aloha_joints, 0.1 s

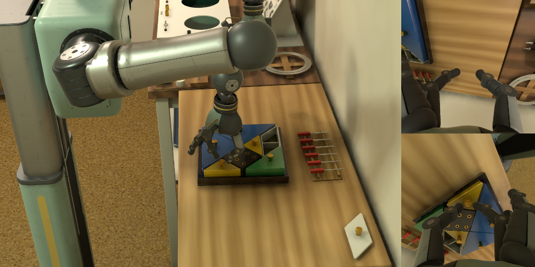R joints 106 16 -117 125 -60 4 45, 356 -42 81, -8 3 -100, -86 50 8, 18, tips 0 -19 144, 23 80 144, 0 17 146, -23 80 144. L joints 113 66 -115 109 -77 14 41, 475 349 154, -1 -16 -99, 3 99 -16, 29, tips 0 24 145, 23 -103 129, 0 -23 146, -23 -97 134. Torso joints 772. Camera 306 -1386 1036, 0 84 -55, 100 -3 -4
[1.967, 1.155, -1.999, 1.909, -1.352, 0.250, 0.712, 0.23, 0.000, 0.024, 0.145, 0.023, -0.103, 0.129, 0.000, -0.023, 0.146, -0.023, -0.097, 0.134, 1.850, 0.282, -2.038, 2.174, -1.053, 0.073, 0.793, 0.14, 0.000, -0.019, 0.144, 0.023, 0.080, 0.144, 0.000, 0.017, 0.146, -0.023, 0.080, 0.144, 0.772]

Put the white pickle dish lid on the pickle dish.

[1.966, 1.155, -1.999, 1.910, -1.351, 0.249, 0.714, 0.23, 0.000, 0.024, 0.145, 0.023, -0.102, 0.130, 0.000, -0.023, 0.146, -0.023, -0.101, 0.130, 1.912, 0.344, -2.027, 2.177, -1.066, 0.143, 0.796, 0.31, 0.000, -0.030, 0.144, 0.023, 0.097, 0.134, 0.000, 0.028, 0.146, -0.023, 0.097, 0.134, 0.773]
